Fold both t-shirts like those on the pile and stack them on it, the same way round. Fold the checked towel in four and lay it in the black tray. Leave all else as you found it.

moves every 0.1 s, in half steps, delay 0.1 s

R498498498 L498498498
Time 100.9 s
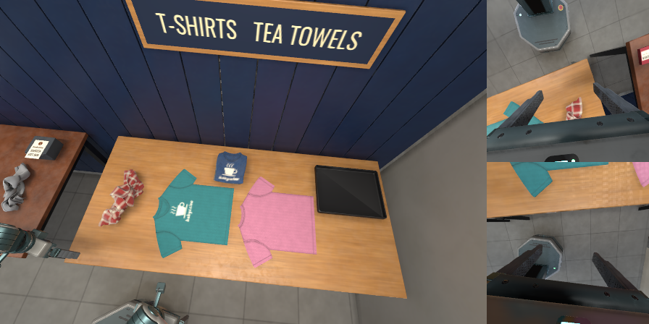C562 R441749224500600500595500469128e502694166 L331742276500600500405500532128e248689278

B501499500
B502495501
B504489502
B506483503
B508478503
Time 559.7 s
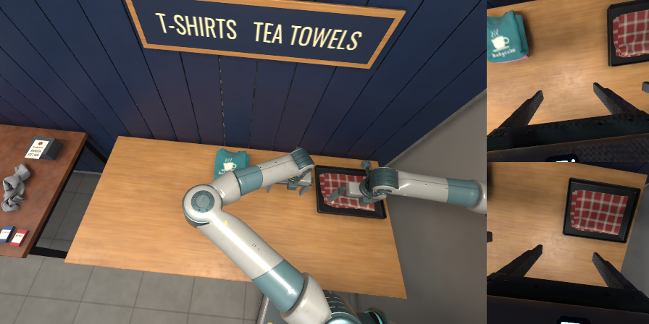C562 R617726324501600507600500490128e696647290 L552726334500600500600500490128e479648292

hold
hold
hold
hold
hold
hold
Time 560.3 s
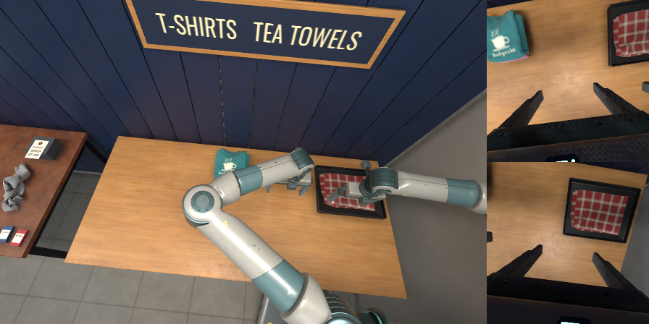C562 R616726324501600507600500491128e696647290 L552726334500600500600500491128e479648292

hold
hold
hold
hold
hold
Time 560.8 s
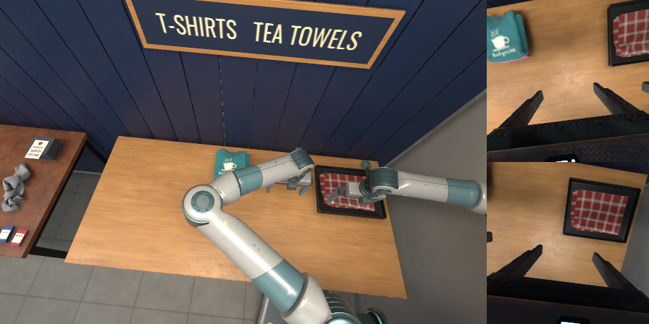C562 R616726324501600507600500491128e696647290 L552726334500600500600500490128e479648292

hold
hold
hold
hold
hold
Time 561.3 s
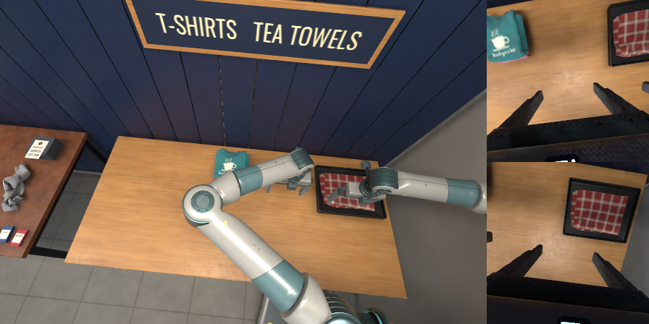C562 R616726324501600507600500491128e696647290 L552726334500600500600500490128e479648292

done
